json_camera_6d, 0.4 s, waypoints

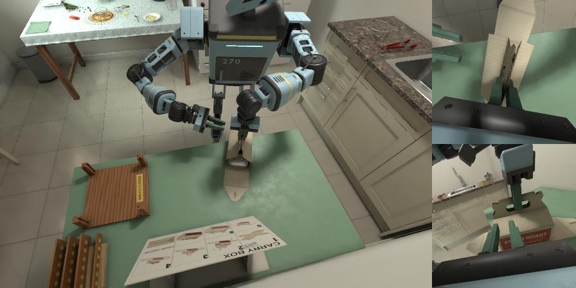R 28 -83 940, 95 28 12, -17 81 -56, 21. L 113 -28 910, -2 57 82, 99 12 -6, 10. Base. Camera 873, 2 -57 -82
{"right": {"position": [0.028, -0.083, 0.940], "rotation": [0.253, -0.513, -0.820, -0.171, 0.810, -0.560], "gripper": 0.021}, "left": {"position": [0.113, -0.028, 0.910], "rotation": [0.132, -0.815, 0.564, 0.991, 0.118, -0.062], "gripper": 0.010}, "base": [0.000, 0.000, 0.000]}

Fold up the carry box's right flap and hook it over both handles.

{"right": {"position": [-0.036, -0.076, 0.985], "rotation": [0.368, -0.433, -0.823, -0.261, 0.801, -0.539], "gripper": 0.022}, "left": {"position": [0.113, -0.027, 0.912], "rotation": [-0.280, -0.797, 0.536, 0.960, -0.224, 0.168], "gripper": 0.007}, "base": [0.000, 0.000, 0.000]}
